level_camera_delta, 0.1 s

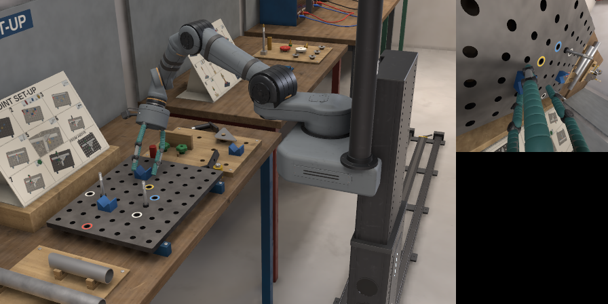R -306 851 1606, -24 81 -54, 63 -29 -72, 69. Base. Camera 917, -2 45 89, 100 4 0

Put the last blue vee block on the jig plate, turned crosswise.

R503491506501499500500 B500500500
